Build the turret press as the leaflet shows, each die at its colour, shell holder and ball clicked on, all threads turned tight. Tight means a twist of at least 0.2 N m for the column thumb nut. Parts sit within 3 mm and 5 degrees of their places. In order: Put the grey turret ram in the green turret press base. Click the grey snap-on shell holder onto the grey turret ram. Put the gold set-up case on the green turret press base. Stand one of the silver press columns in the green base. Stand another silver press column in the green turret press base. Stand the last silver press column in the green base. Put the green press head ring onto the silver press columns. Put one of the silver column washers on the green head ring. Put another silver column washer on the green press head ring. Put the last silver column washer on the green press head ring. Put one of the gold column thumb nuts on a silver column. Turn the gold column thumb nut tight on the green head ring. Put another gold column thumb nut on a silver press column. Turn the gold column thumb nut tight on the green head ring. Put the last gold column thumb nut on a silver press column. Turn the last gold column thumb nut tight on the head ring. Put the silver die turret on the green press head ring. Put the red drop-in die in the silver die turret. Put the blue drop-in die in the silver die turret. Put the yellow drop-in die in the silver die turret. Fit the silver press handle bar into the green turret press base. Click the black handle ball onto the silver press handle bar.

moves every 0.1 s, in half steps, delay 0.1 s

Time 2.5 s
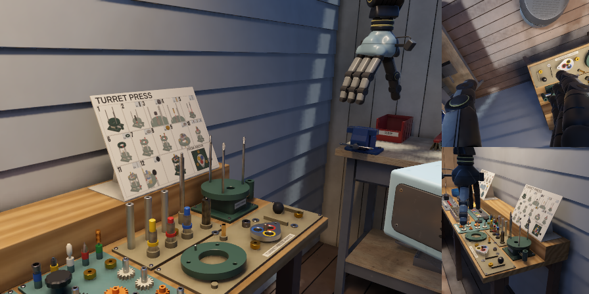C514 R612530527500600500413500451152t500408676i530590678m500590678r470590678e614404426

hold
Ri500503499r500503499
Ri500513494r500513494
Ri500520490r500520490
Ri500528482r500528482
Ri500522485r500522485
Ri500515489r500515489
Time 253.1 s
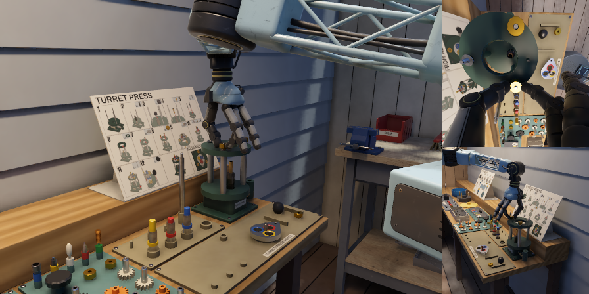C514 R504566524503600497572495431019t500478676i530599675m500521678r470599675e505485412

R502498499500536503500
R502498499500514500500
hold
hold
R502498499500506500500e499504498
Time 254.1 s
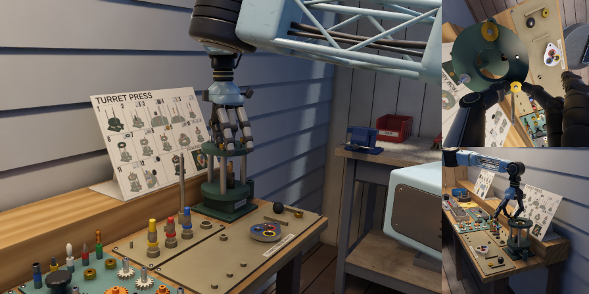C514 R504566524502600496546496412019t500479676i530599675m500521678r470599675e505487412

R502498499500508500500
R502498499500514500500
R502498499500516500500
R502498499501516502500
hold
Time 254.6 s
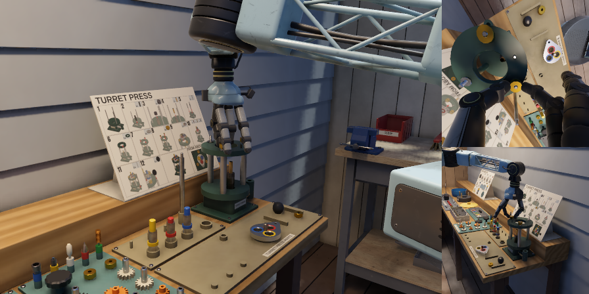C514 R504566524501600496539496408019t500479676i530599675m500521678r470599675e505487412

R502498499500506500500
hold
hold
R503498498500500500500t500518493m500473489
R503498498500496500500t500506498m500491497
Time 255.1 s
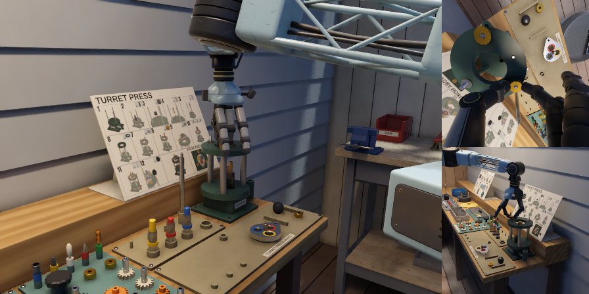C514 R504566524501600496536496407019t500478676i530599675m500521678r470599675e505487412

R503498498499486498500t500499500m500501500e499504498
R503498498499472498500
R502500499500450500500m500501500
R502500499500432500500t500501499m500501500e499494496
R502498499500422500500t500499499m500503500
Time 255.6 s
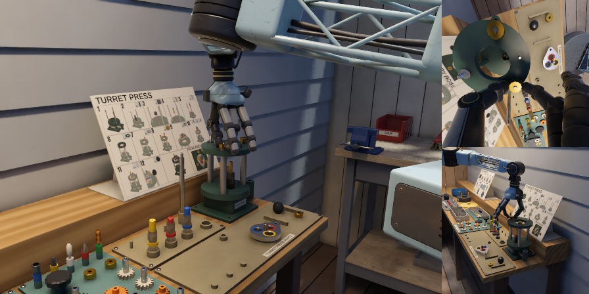C514 R504566524502600496561495421024t500475677i530599675m500523678r470599675e505486412

R499500498500416500500t500494499i500508495m500507500r500508495e499492491
R499498498500416500500t500493499i500514491m500506500r500514491
R502500499502418499500t500494500i500519487m500503500r500519487e497490492
R500500500502428499500t500498500i500515489r500515489
R499500498500442500500i500512491r500512490
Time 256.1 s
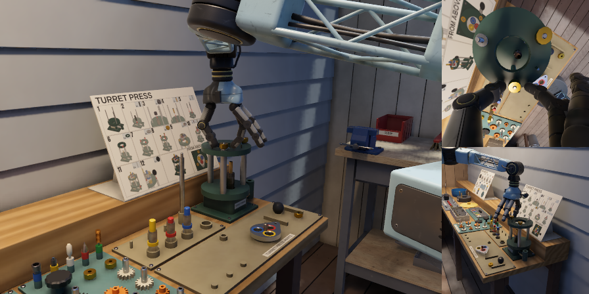C514 R504566524505600499599495485037t500469676i530614665m500529678r470614666e505483410

R500498500500466500500i500508494r500508494e499496496
R501498502500488500500i500505496r500505496
hold
R500500500
Rt500502500m500497500r500502498
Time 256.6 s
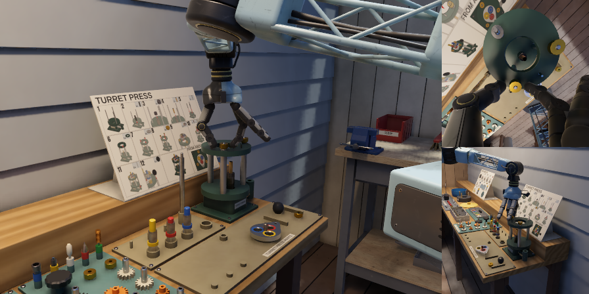C514 R504566524505600500600495506036t500469676i530624658m500529678r470622660e505482410

Rt500505500m500494500
R500498500
Rt500505500m500494500
Rt500505500m500494500
Rt500505500m500494499
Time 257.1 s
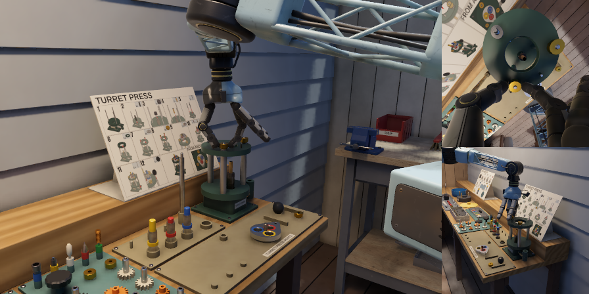C514 R504566524505600500600495506025t500474676i530624657m500522679r470621660e505482410

Rt500501500m500497499
Rt500508497i500498501m500485494r500501499
Rt500516494i500495504m500473488r500498502
Rt500522490i500492506m500465482r500494505
Ri500492506m500466483r500492506
Rt500522491i500492506m500466483r500492506
Ri500492505r500493505
Ri500492505r500493504
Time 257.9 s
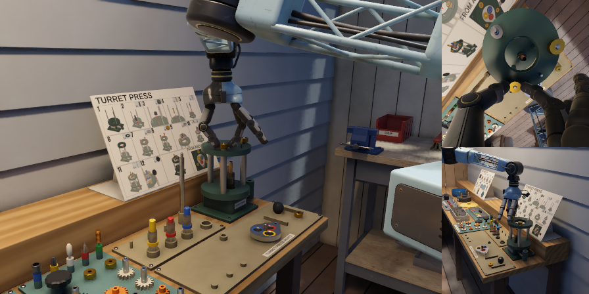C514 R504566524505600500600495506019t500477675i530615665m500520678r470613667e505482410

Ri500492505r500494504
Ri500492505r500495503
Ri500492505r500494503
Ri500492504r500496502
Ri500492504r500496502
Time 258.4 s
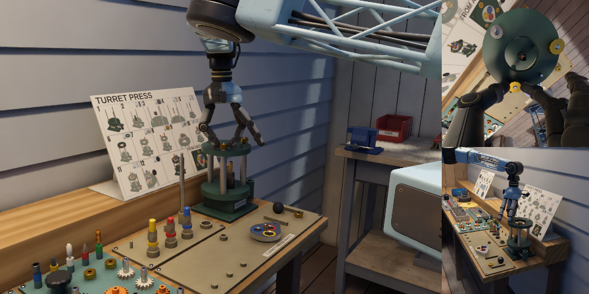C514 R504566524505600500600495506019t500477675i530603672m500520678r470604672e505482410

Ri500494503r500496502
hold
hold
Rr500497501
hold
hold
Rr500498501
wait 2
R500498500500506500500
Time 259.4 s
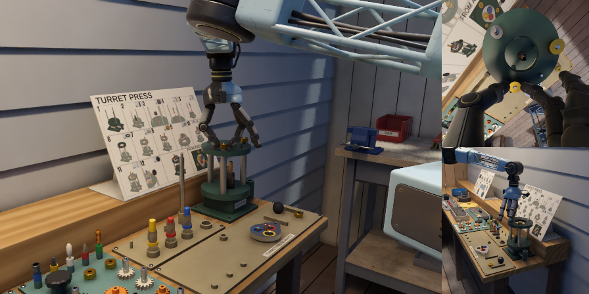C514 R504566524505600500600495506019t500477675i530595676m500520678r470595676e505482409

R500498500500512500500
R500498500500514500500
R500498500500514500500
hold
hold
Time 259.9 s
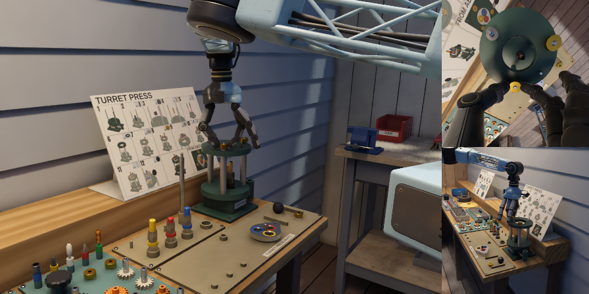C514 R504566524505600500600495496019t500477675i530595676m500520678r470595677e505482410

hold
R500498500500508500500
R500498500500514500500
R500498500500516500500
R502498499501516502500
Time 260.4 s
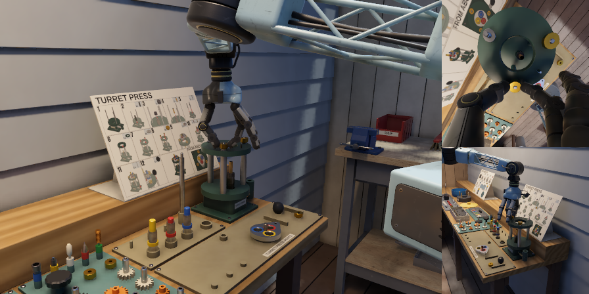C514 R504566524505600499599495491019t500477675i530595676m500520678r470595677e505482410

hold
R500498500500504500500
hold
hold
Rt500516494m500473489
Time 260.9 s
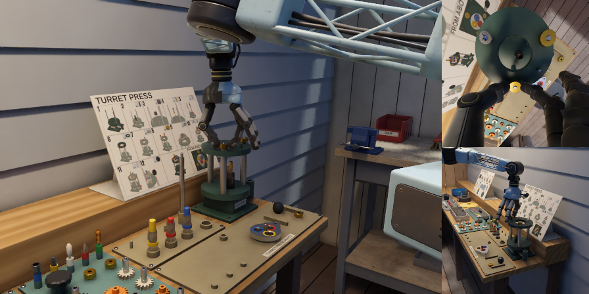C514 R504566524505600499599495484020t500477675i530595676m500520678r470595677e505482410

R500496500t500506498m500491497
Rt500499500m500500501
Rm500500499
Rt500499500m500500499
R502496499t500499500m500500499
R502480499t500497500m500502500e500496500
R503464500t500493500i500510495m500508500r500510495e502490499
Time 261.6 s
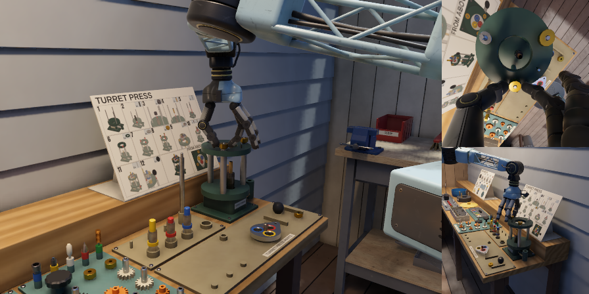C514 R504565524505600499599495484025t500474676i530595676m500522678r470595677e505482410

R510458500t500492500i500519490r500517491
R520464500500498500500t500495500i500520489r500519489
R543480498498496501500t500498500i500515490r500516489
R566498499500492503500i500511491r500513490e504484499
R589518500501490502500i500509492r500510491e502494503
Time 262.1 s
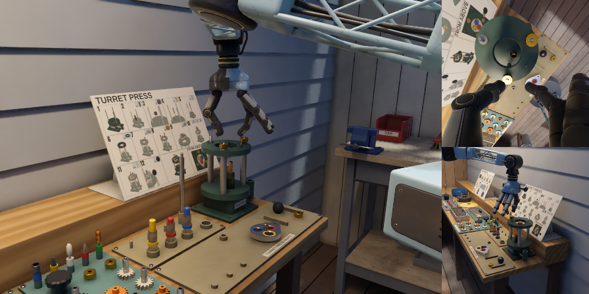C514 R511557524504600499599496486039t500468676i530615665m500530678r470615665e506477409

R598532498500488500500i500509492r500507494e504498509
R600544499500488500500i500505496e507502517
R598552498500488500500e508508521
R592558497500490500500i500505496e509514526
R588564498500490500500i500503497e510516527
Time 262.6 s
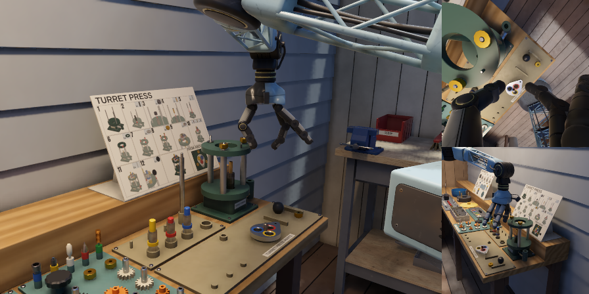C514 R536568523502600500600498497039t500468676i530623659m500530678r470624657e508476412

R583572499500490500500e510526530
R576578499501492502500e510534535
R566586499501494502500i500503497e509540533
R556592499500494500500e510544535
R542592499e508546529
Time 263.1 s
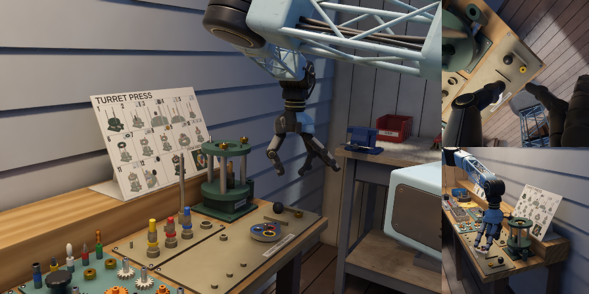C514 R556589523501600500600499505039t500468676i530622659m500530678r470624657e511484421

R530586500502498499500e506546522
R516572498502498499500e503540515
R506554498e500530507
R503534500e500518503
R502520499e501516504
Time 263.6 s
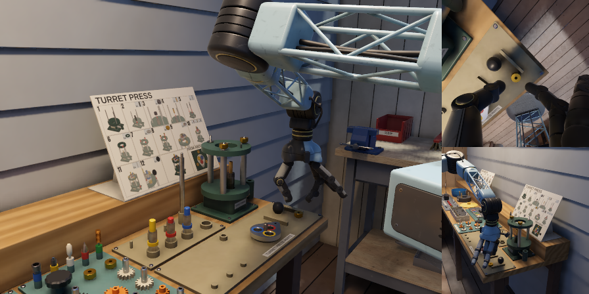C514 R562608522501600500600499507039t500468676i530622659m500530678r470624657e513494427

R500510500
R500506500
R500504500
R500502500
hold
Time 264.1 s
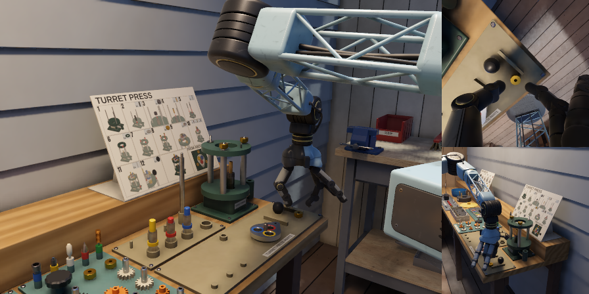C514 R562611522501600500600499507039t500468676i530622659m500530678r470624657e513497427

hold
R502518499
R504534499
R503538500
R500532500e503522508
R500522500e501520504
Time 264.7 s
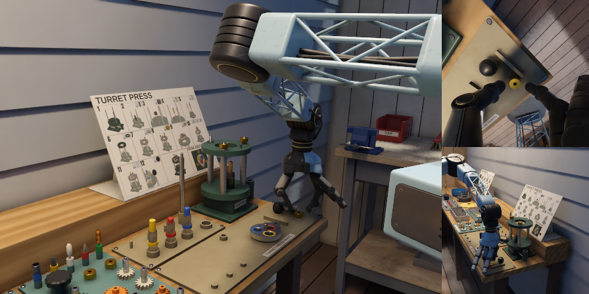C514 R562616522501600500600499507039t500468676i530622659m500530678r470624657e514499429

R502512499
hold
hold
hold
hold
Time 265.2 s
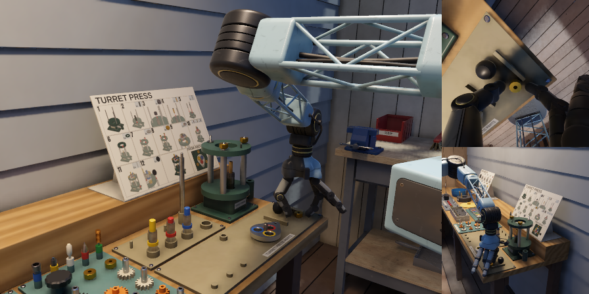C514 R562619522501600500600499507039t500468675i530622659m500530678r470624657e514502429

Ri500497503m500492500r500488509
Rt500511500i500494505m500491499
Rt500511501m500490499r500488509
Rm500490498r500491507
Rm500490498r500492505
R503504500m500490498
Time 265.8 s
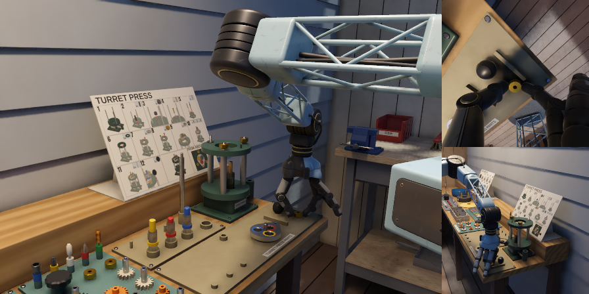C514 R562619522501600500600499507023t500475676i530615666m500521678r470611667e514501429

hold
hold
Rt500505499
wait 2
R502486499
R500464500
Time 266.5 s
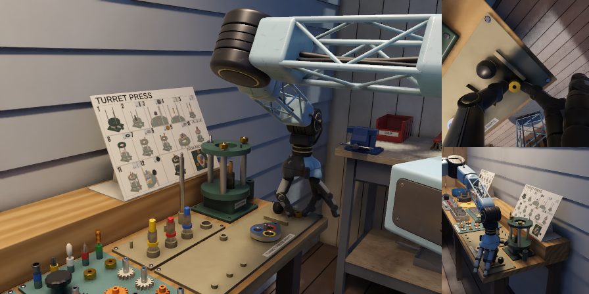C514 R562619522501600500600499507022t500474677i530614666m500520678r470605670e514501429

R498434501500496500500e496464491
R494414502500492500500e495454486
R485400506500480500500e495446484
R474396509499464498500e497436480
R463396514499448498500e501438484
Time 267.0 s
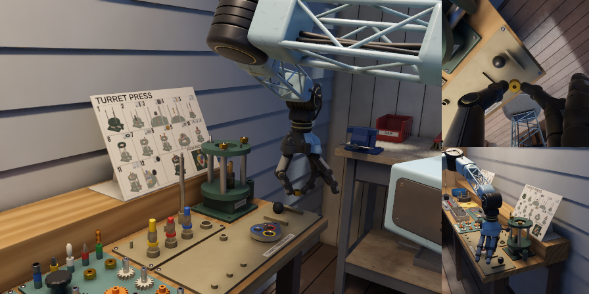C514 R560598523501600501598499518022t500475677i530614666m500520678r470605670e512491426

R453402517500436500500e503440483
R445410520500424500500e505446486
R441420521498418501500e509450491
R440430524498416501500e511454495
R440440524500416500500e512460499
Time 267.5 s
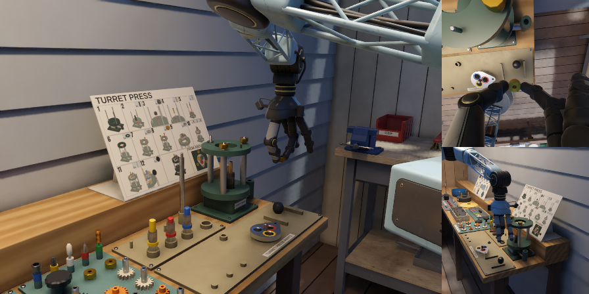C514 R546574528500600501566499575022t500475677i530614666m500520678r470605670e513475421

R439448522500416500500e513466501
R439452522500416500500e514470505
R439458522500416500500e515474507
R439462522501416502500e515478511
R439466522501416502500e517480513
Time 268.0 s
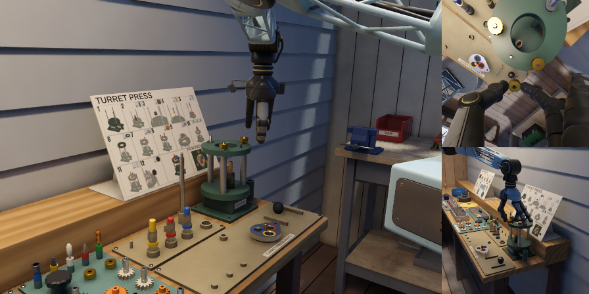C514 R530561535500600501493499600022t500475677i530614666m500520678r470605670e516466422

R439470522500416500500e517486517
R440472524500416500500e517492520
R439476522500416503500e516498523
R439480522501416502500
R442484522501418502500
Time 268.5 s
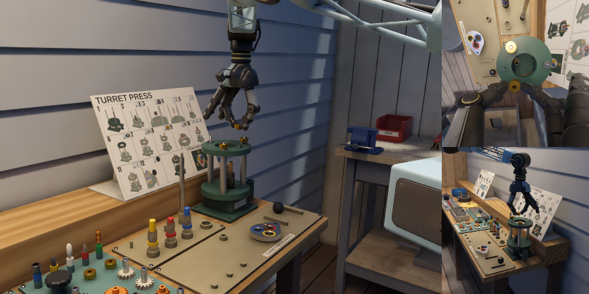C514 R513553541498600500424498564022t500475677i530614666m500520678r470605670e521464426

R439488522501418502500e518510531
R442494522501418502500e518518534
R443504520501422502500e516524535
R450508519501430502500e516528535
R462520515501446502500
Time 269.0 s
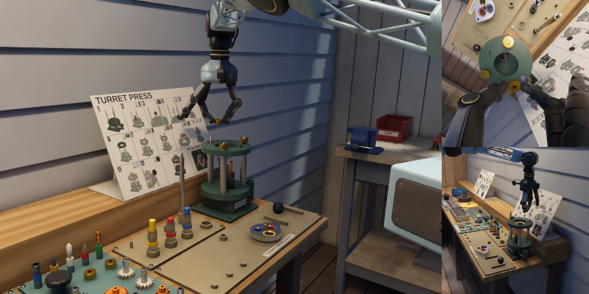C514 R498552547498600500400498494022t500475677i530614666m500520678r470605670e526467435

R474528509501464502500
R488526504501482502500
R497516500
R500508500
R500506500
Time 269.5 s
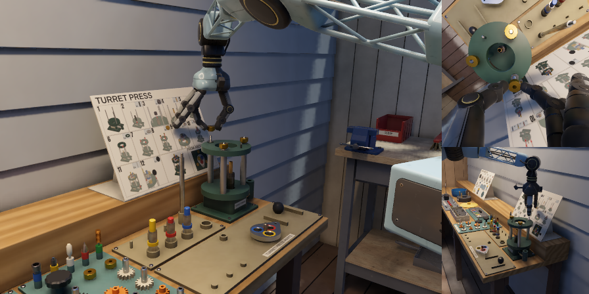C514 R493557548498600500404498471022t500475677i530614666m500520678r470605670e528473439

R500506500
hold
hold
hold
Ri500499500r500488506
Ri500497502
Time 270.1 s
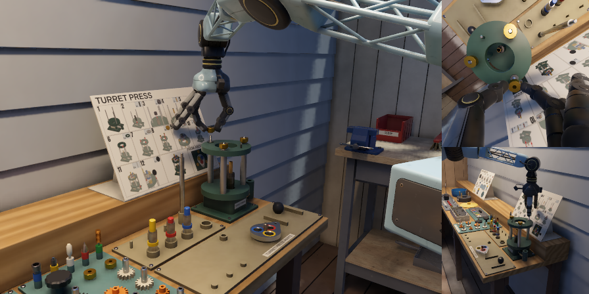C514 R493558548498600500404498472022t500475677i530614666m500520678r470605671e527473439

Ri500496503r500486506
Ri500499501r500489505
Ri500499500r500490503
Ri500498501r500492502
Ri500496502
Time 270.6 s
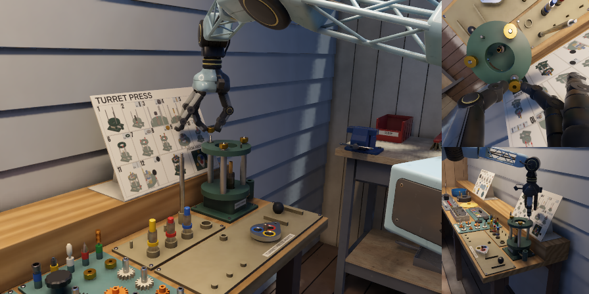C514 R493558548498600500404498472022t500475677i530607671m500520678r470586679e527473439

Ri500492504r500495501
Ri500492504r500494501
hold
hold
R500506503498500497500
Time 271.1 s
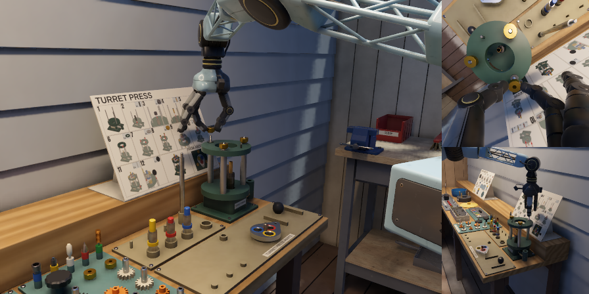C514 R493558548498600500404498472022t500475677i530599675m500520678r470578680e527473439

R500512503495502494500
R500516503
R500514500497500500500
R502510499
R501508502
